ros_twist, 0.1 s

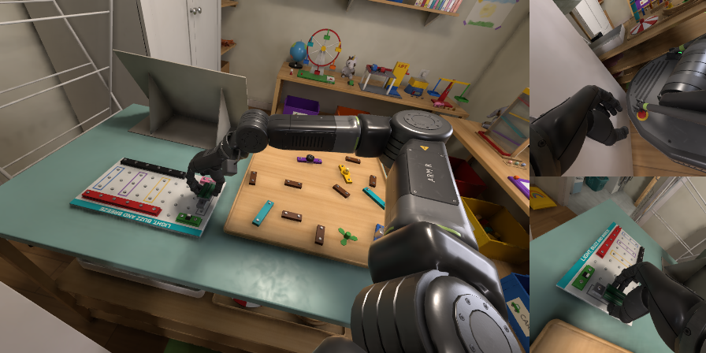R 509 -280 817, 0 0 -100, 82 57 0, 30, tips 15 23 124, 23 68 126, 6 68 125, -10 43 56, -22 41 51. L 23 255 439, 5 -17 -99, -84 53 -13, 31, tips 15 -23 124, 21 -70 126, 4 -70 125, -12 -71 122, -28 -73 109. Base. Head -45 34. Camera 151 -63 1248, 47 -59 -66, -69 -71 14

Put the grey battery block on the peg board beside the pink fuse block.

right_twist: {linear: {x: 0.007, y: -0.003, z: -0.004}, angular: {x: 0.00, y: 0.00, z: 0.00}}
right_gripper: {position: 0.015}
right_thumb: {thumb_x: 0.000, thumb_y: 0.000, thumb_z: 0.000}
right_index: {index_x: 0.000, index_y: 0.000, index_z: 0.000}
right_middle: {middle_x: 0.000, middle_y: 0.000, middle_z: 0.000}
right_ring: {ring_x: 0.000, ring_y: 0.000, ring_z: 0.000}
right_little: {little_x: 0.000, little_y: 0.000, little_z: 0.000}
left_twist: {linear: {x: 0.000, y: 0.000, z: 0.000}, angular: {x: 0.00, y: 0.00, z: 0.00}}
left_gripper: {position: 0.031}
left_thumb: {thumb_x: 0.000, thumb_y: 0.000, thumb_z: 0.000}
left_index: {index_x: 0.000, index_y: 0.000, index_z: 0.000}
left_middle: {middle_x: 0.000, middle_y: 0.000, middle_z: 0.000}
left_ring: {ring_x: 0.000, ring_y: 0.000, ring_z: 0.000}
left_little: {little_x: 0.000, little_y: 0.000, little_z: 0.000}
cmd_vel: {linear: {x: 0.000, y: 0.000}, angular: {z: 0.00}}
head: {pan: 0.00, tilt: 0.00}
